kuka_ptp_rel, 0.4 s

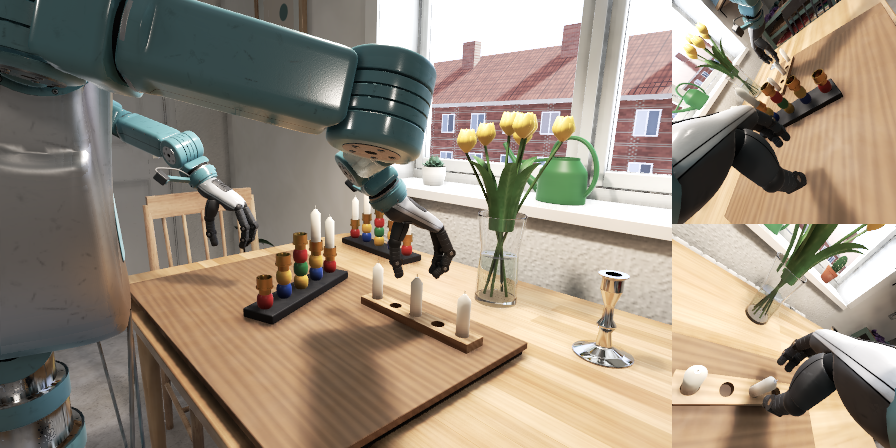R joints 82 36 -95 92 39 -78 96, 580 -220 123, -1 0 -100, 87 -50 -1, 49, tips 15 15 124, 24 79 125, 6 79 125. L joints 78 61 -99 127 48 -42 30, 399 159 125, 0 0 -100, -65 76 0, 53, tips 15 -13 124, 23 -80 125, 6 -80 125. Torso joints 303. Base. Camera 19 -706 374, 60 77 -23, 79 -62 0

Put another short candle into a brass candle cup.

R: PTP_REL {A1 -2.74, A2 -2.08, A3 -2.92, A4 -4.22, A5 -2.81, A6 4.09, A7 2.49}
R: GRIP(17.2)
R: SET_thumb({thumb_x 0.0, thumb_y 11.9, thumb_z 0.1})
R: SET_index({index_x 0.0, index_y -10.4, index_z 0.1})
R: SET_middle({middle_x 0.0, middle_y -11.6, middle_z 0.1})
L: PTP_REL {A1 0.13, A2 0.12, A3 0.07, A4 0.23, A5 0.07, A6 -0.14, A7 0.03}
L: GRIP(52.8)
SET_torso({t1 -1.0})
